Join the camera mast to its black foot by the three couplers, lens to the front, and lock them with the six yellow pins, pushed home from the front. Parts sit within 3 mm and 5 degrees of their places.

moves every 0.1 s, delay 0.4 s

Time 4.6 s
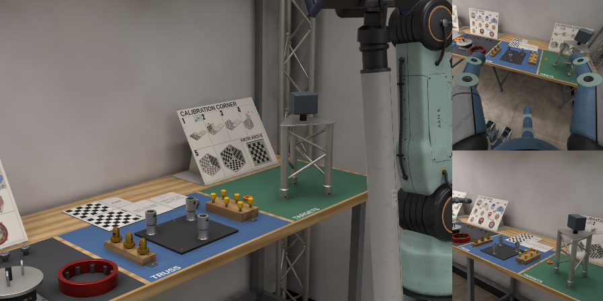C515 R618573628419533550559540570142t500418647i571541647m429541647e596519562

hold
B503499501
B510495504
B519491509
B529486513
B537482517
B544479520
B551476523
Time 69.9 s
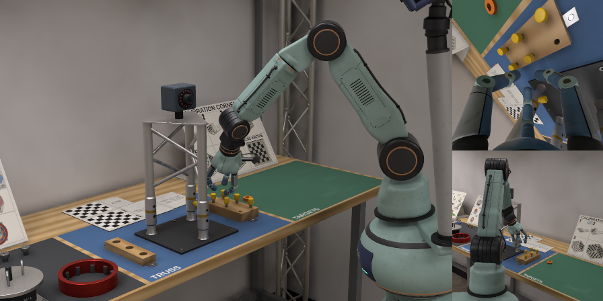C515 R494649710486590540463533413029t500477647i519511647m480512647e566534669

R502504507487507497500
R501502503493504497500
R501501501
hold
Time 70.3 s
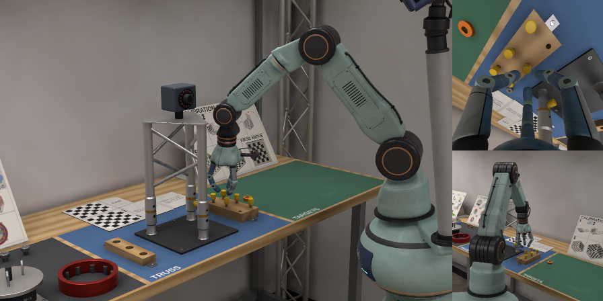C515 R497652715497600509448506415029t500477647i519511647m480512647e563537679

hold
R501506500
R501512500
R501516500
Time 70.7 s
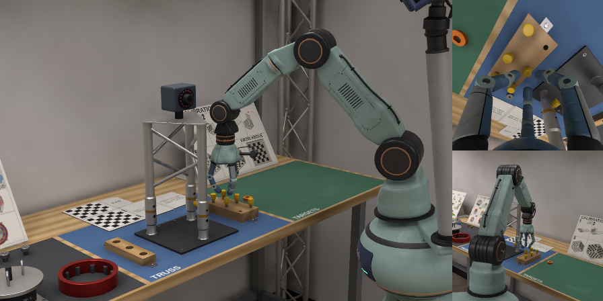C515 R498653716500600500444500417029t500477647i519511647m480512647e561540683

R501516500t500506500i495497500m505497500
R500512500
R500507500t500506500i495497500m505497500
R500504500t500502499i498499499m502498499
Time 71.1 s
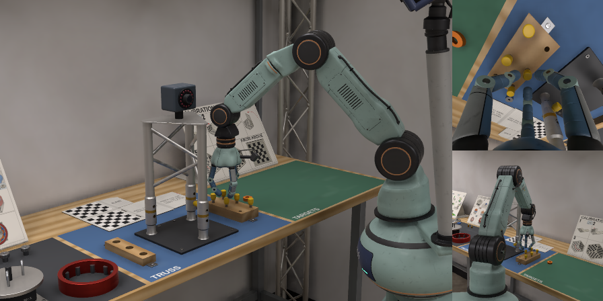C515 R498656716500600500444501417029t500477647i519511647m480512647e560541684

Rt500508496i490495495m510494495
Rt500501499i499499499m501499499
Rt500506497i492495496m508495496
R500499500t500513494i483490490m517490490
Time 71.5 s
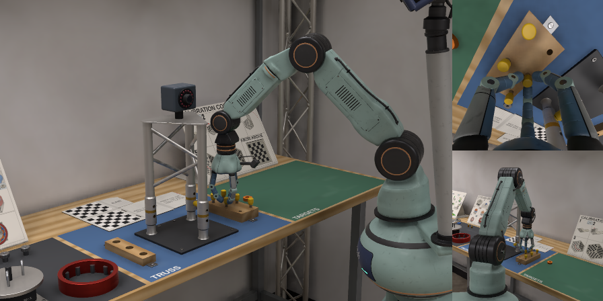C515 R498661716500600500444501417018t500484647i515508647m485509647e558543685

R500495500t500521489i474485482m526485482
R500489500t500521488i474486481m526485481
R500480500t500519489i476486483m525486482
R500473500t500518490i478487485m523487484
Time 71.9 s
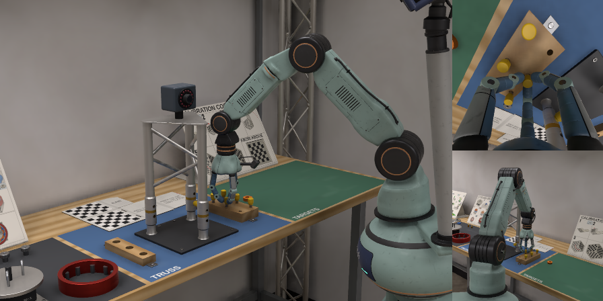C515 R498661716500600500444501417014t500485646i513507646m487507646e558543685

R500471497502498501500t500517491i479488486m522488485
R501475494506496502500t500516492i480488487m521488486
R500481490511494503500i480489487
R500488486515491504500t500515492i481489488m520489487
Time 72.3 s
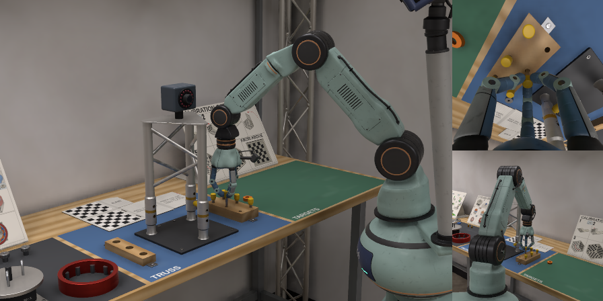C515 R498655716500600501444501417011t500487645i512507645m487507646e560541684

R501494483519489504500m519489488
R501497482521488504500t500514493i482490489
R500498481522488504500t500513493i483490490m518490489
R499499481523488503500
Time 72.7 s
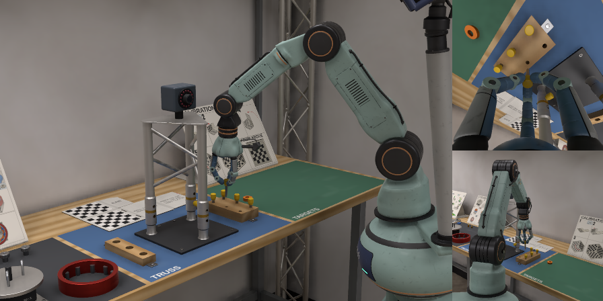C515 R498645714496599512450509414012t500487646i512507645m487507646e566535678

R499499481523488502500i484491490m517491490
R499500482523487501500
R498502483523486501500t500512493m516491490
R497503485522485501500t500512494i484491491
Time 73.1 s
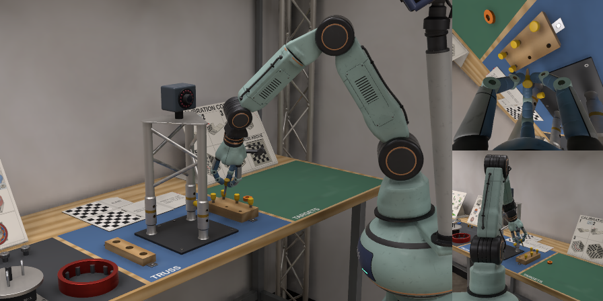C515 R498643706485590541464534413012t500487646i512507646m487507646e572530669

R497504486521485500500
R497506485521484500500
R496508486522483500500
R496509487522483499500
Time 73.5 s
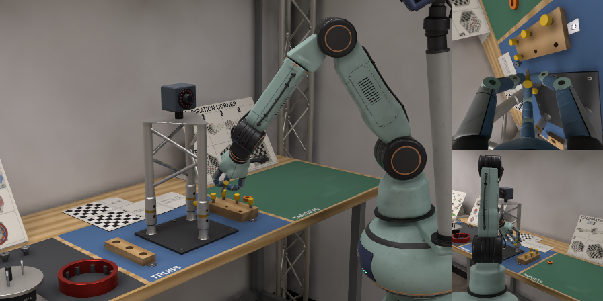C515 R497643699473572565481562424012t500487646i512507646m487507646e570531661

R496510487523483499500
R496510487524483498500
R495511488525485498500
R495511489525486499500
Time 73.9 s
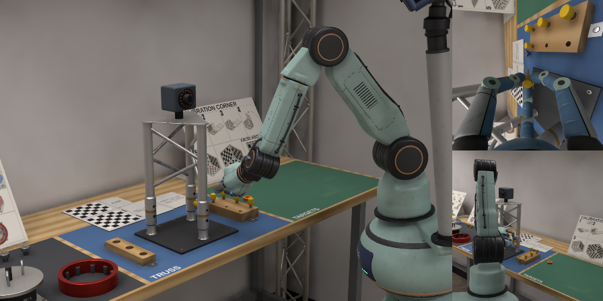C515 R496646693456549575498583445012t500486646i512507646m487507646e563536655

R496511489524488499500
R497510490523490499500
R498508493518493499500
R499505496511496500500
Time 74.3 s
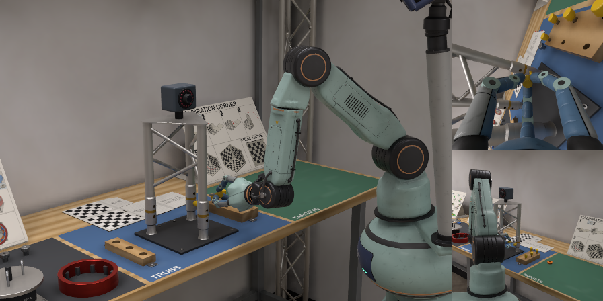C515 R494649688441526576509596474012t500486646i512507646m487507646e550548648

R499502499505498501500
R500501500
Ri485492491m515491491
hold
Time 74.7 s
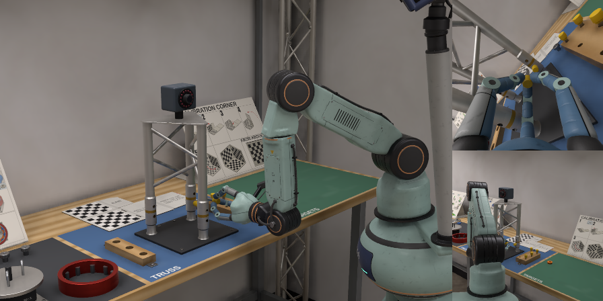C515 R492653684429502570513599509012t500486646i512507646m487507646e540563643

hold
hold
hold
R499500501
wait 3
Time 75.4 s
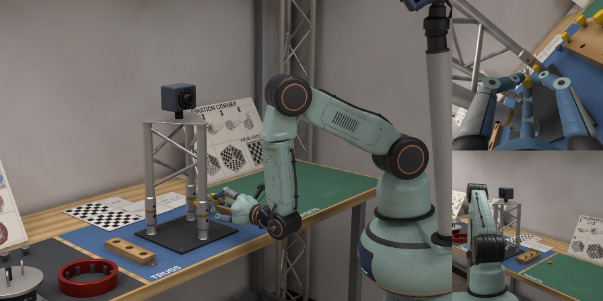C515 R491653683428500570512599512012t500486646i512507646m487507646e538566643

R497500504500501499500
R493499508
R488499513500502500500
R485499516
R486499515500501500500
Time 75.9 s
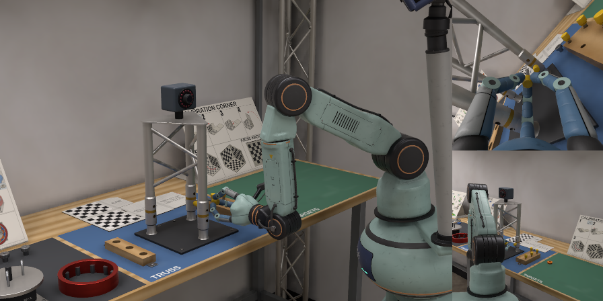C515 R491653684428500570512599512012t500486646i512507646m487507646e538566643

R488499512
R490500510
R491500509
R490500510
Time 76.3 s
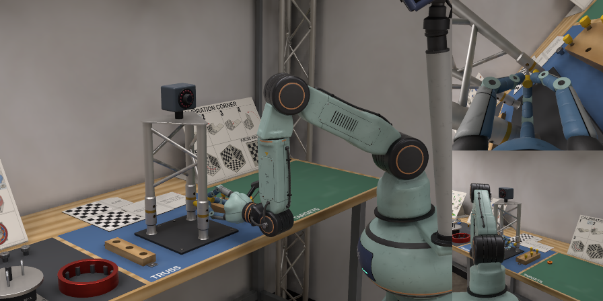C515 R486653689430500572513598512012t500486646i512507646m487507646e537566647

R489500511
R489500511
R490500510
R493500507
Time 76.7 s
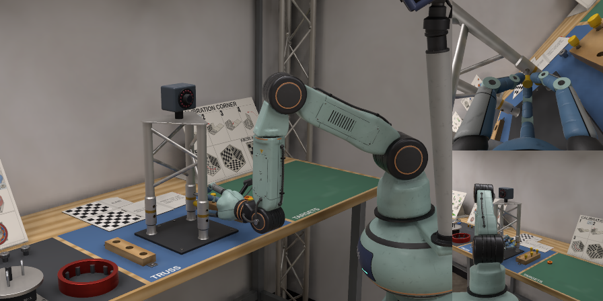C515 R482653694430500572513598512012t500486646i512507646m487507646e536566652

R496500505
hold
R498500502
Ri485491491m516492491
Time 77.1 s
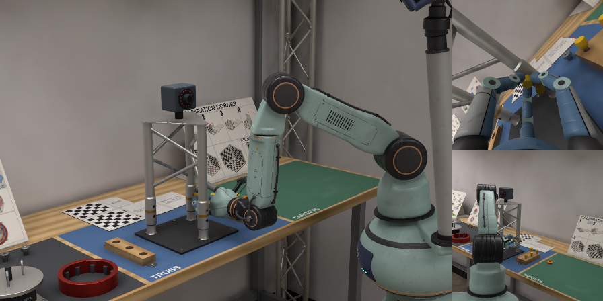C515 R477652698430500572513598512012t500486646i512507646m487507646e536567655

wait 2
R498500502500501500500t500506497i492495496m509495496
Rt500499500i499500500m500499500
Rt500498500i502501500m498501500
R498500502t500496500i503502500m496502500
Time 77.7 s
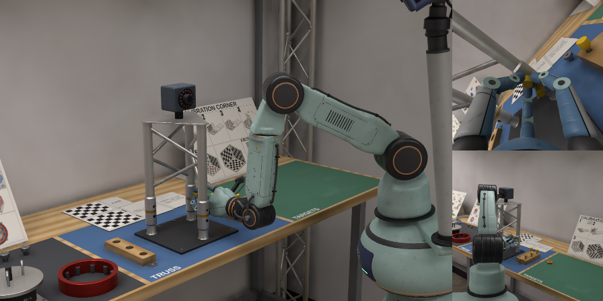C515 R476653699430500572513598512012t500487646i512507646m487507646e536567656

Rt500494500i506503500m495503500
Rt500492501i506504500m495504500
Rt500492501m497502500
Rt500493502i502501501
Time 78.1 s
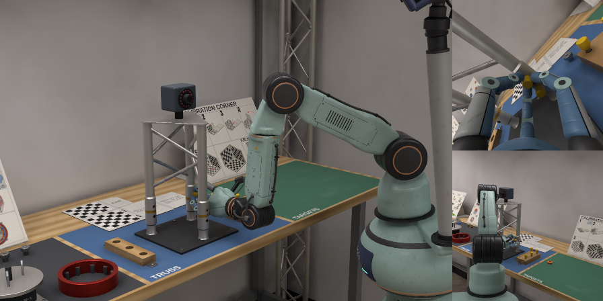C515 R476653700431500572513598512016t500484646i513508646m485508646e536567656

R503499497t500492502
R508499492t500493503
R514500488498500499500t500500501
R519499485496502498500t500503500
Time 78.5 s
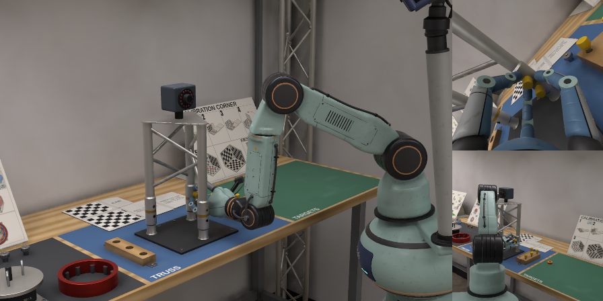C515 R476653700431500572513598512027t500481645i519511646m481511646e535567656

R518495490491505496500t500504499
R512493501485508494500
R508492509482510492500m500500501
R506492512481512491500
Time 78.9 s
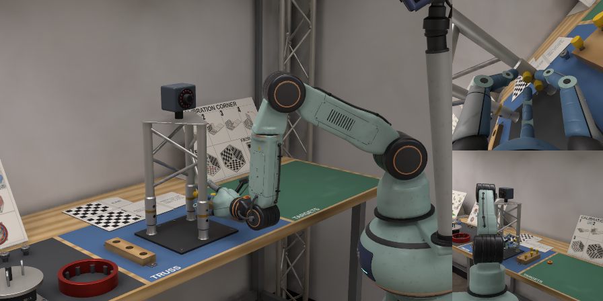C515 R479653697431502572513599511032t500474648i519511647m481511646e536566654

R506491512480512491500
R506491511481512491500
R505492513481512491500
R504495514481511490500
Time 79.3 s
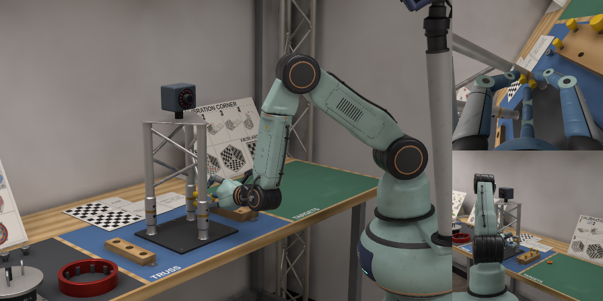C515 R486650697442525577523596486029t500477647i519511647m480511647e545553652

R503497516481509490500
R501498517480507490500
R501499518480506490500
R500501519480505490500
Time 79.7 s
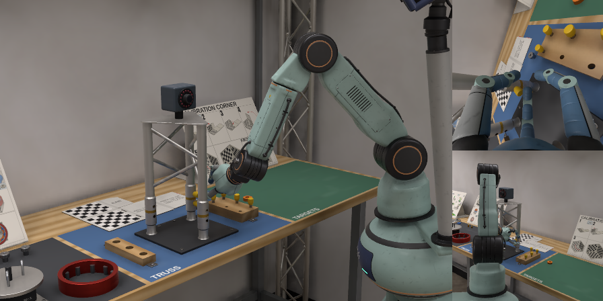C515 R489648702461554575529584455029t500477647i519511647m481511647e557540658

R498503521479503490500
R497505522478501491500
R497506522478499492500
R496507522478499492500
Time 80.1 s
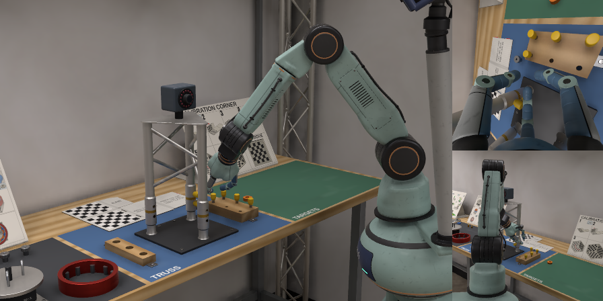C515 R489648709477578558534563430029t500477647i519511647m481511647e563535665

R495507522478499492500
R495507521479498492500
R497506517483498494500
R498504511488499497500
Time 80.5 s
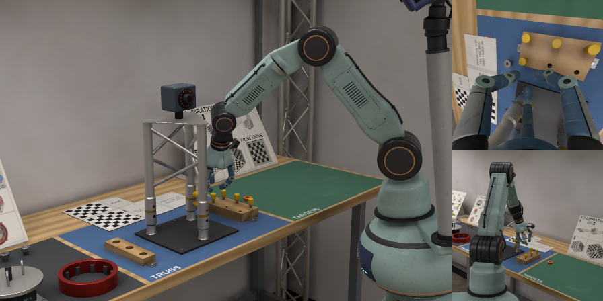C515 R488650717488593535539537416029t500477647i519511647m481511647e561538674

R499502506493500498500
hold
hold
hold
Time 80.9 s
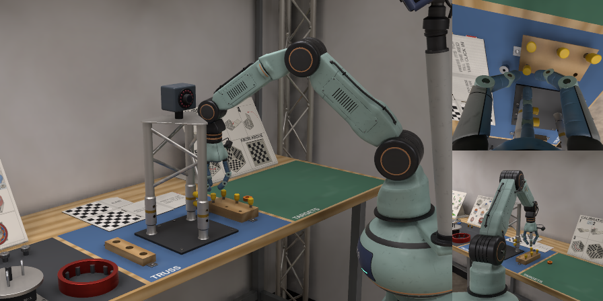C515 R487653725498600506543506410029t500477647i519511647m481511647e555546687

hold
R501506501
R502512501
R501515501
R501515500t500505500i495497500m505497500
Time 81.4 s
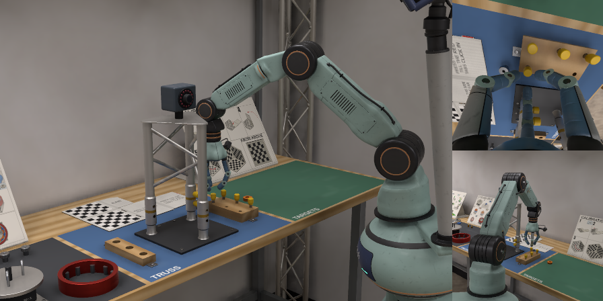C515 R487653727500600500543500410029t500477647i519511647m481511647e554549690

R501511500
R500507500t500505500i495497500m505497500
Rt500505500i496498499m504498499
R500501500t500507497i491495495m509495495
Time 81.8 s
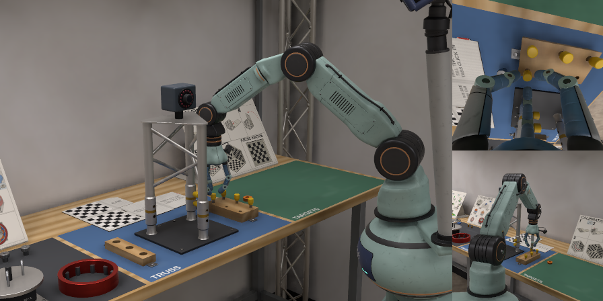C515 R487657727500600500543500410029t500477647i519511647m481511647e552551690

R500500500t500503500i498499500m502499500
Rt500506497i492495496m509495496
R500499500t500512494i484491491m516491491
R500495500t500514492i481489487m520489487
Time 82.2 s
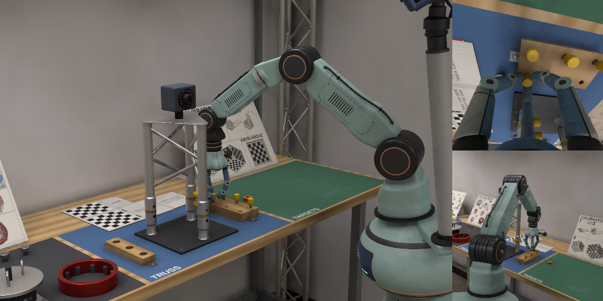C515 R487661727500600500543500410017t500483647i514508647m486508647e551552691

R500489500t500512494i484491490m516490490
R500479500t500510495i485492492m515491491
R501471499501499500500
R504471493503496501500i486493492
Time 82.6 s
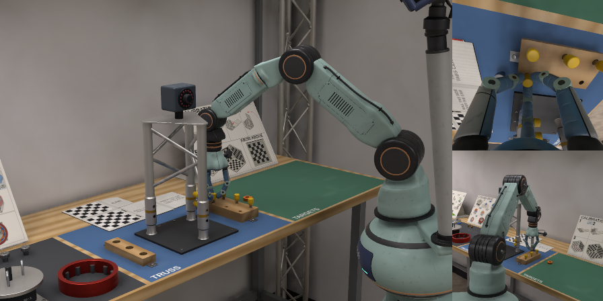C515 R487661727500600500543500410013t500486646i512507646m488507646e551552691

R507475486506493502500
R511483476511489503500m514492492
R515490466515485503500
R519494460519482502500t500509495i487493492
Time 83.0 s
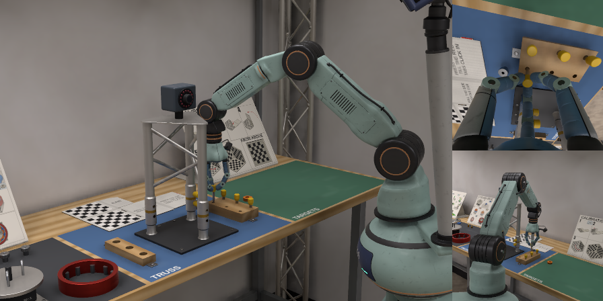C515 R487652727500600501544501410012t500486646i512507646m488507646e554548689

R521497458521480501500
R521498457522480500500
R521499456523480499500t500511495i485493492m515491491
R519499457523481498500t500513494i483492490m517490489
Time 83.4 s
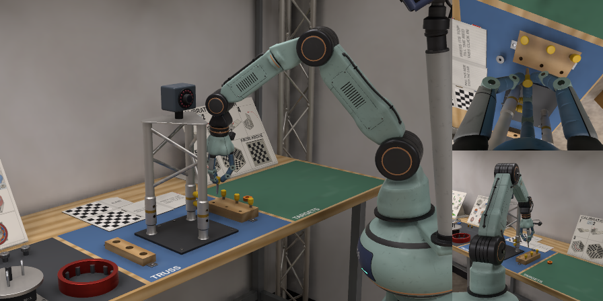C515 R492644717494599516557516420012t500486646i512507646m488507646e564537678

R517499458523482496500t500513493i482491489m518490488
R513501459523481495500i483491490m518490489
R508503459523481495500t500512494
R501506459523480495500m517490489
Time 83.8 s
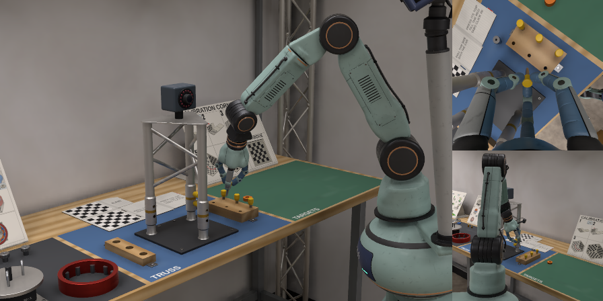C515 R501643699484588544577539450012t500485646i512506646m488507646e574529665

R495508459523479494500
R489510461522480493500
R485513461523479492500
R483514461524479492500
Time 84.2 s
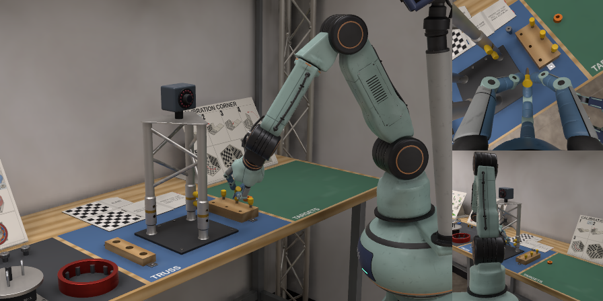C515 R507643684475573564588545483012t500486645i512507646m488507646e574529654

R482514461525480492500
R481514461526482492500
R481514462527484492500
R481513466527486493500
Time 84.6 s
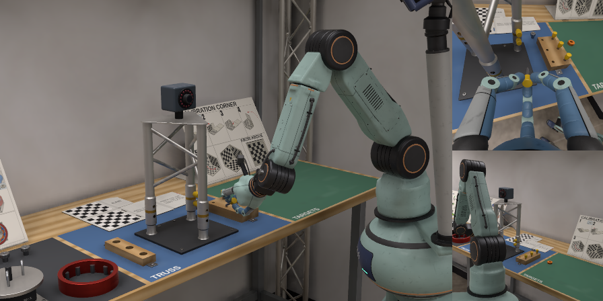C515 R502647664457549576590531531012t500486646i512506646m488507646e563539639

R480513470526487494500
R479512480522490495500
R477510490518493496500
R475508502513495497500
